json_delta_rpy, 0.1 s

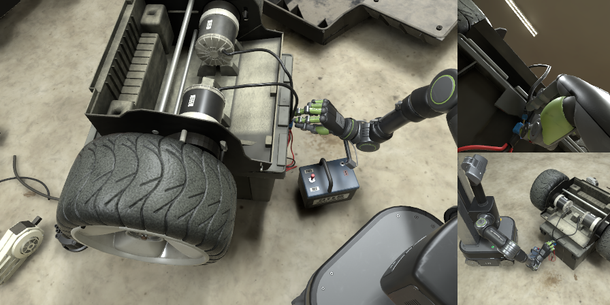R 523 -135 271, 76 62 -18, 14 11 98, 25, tips 15 25 113, 25 63 113, 7 70 115, -12 46 64, -26 44 58. Camera 172 295 1119, 42 -23 -88, -63 -77 -10

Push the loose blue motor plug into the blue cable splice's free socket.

{"arm": {"position": {"x": -2.8, "y": -2.7, "z": 0.5}, "grip": 0.34}}
